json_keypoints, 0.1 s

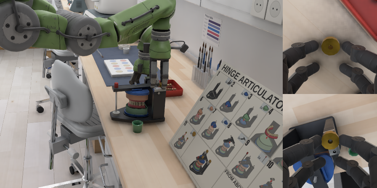R 500 10 996, 0 0 -100, -25 -97 0, 21, tips 18 -17 147, 18 20 147, -18 15 146, -18 -14 146. L 521 219 866, 0 0 -100, 68 -73 0, 32, tips 19 24 147, 18 -24 147, -18 -23 147, -18 23 146. Base. Camera 150 -924 1396, 27 87 -41, 96 -28 4
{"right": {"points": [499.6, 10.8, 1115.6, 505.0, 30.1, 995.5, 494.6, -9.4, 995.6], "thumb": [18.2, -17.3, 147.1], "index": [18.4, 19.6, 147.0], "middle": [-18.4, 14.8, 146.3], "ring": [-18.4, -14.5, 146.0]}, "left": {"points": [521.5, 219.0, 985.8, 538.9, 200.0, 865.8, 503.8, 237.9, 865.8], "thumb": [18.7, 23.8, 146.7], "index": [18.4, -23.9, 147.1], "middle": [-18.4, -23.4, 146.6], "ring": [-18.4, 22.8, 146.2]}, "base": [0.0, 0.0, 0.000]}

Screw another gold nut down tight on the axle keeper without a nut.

{"right": {"points": [499.6, 11.0, 1115.8, 503.1, 21.9, 995.8, 496.3, -0.9, 995.9], "thumb": [18.1, -4.4, 141.1], "index": [18.4, -3.4, 138.0], "middle": [-18.4, -2.2, 138.3], "ring": [-18.4, 2.5, 138.0]}, "left": {"points": [521.8, 219.2, 985.6, 539.3, 200.0, 865.6, 503.8, 238.3, 865.6], "thumb": [18.7, 23.6, 146.7], "index": [18.4, -24.7, 146.3], "middle": [-18.4, -23.5, 146.5], "ring": [-18.4, 22.5, 146.0]}, "base": [0.1, 0.0, 0.000]}
